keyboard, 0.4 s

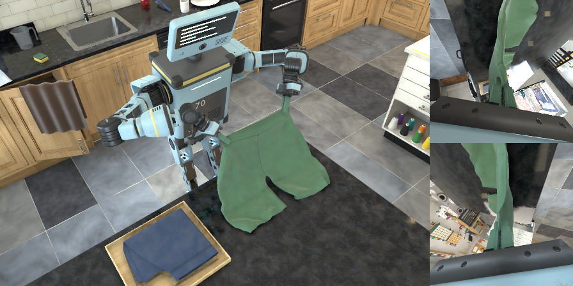R 7 1016 1076, 69 72 -2, -51 51 70, 3. L 274 1015 1268, -22 71 -66, 49 -51 -71, 3. Base. Camera 2229, -3 69 72, 100 4 0

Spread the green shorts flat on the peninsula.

R> a3 r68 w5 L> a3 r68 w5 i1 x3
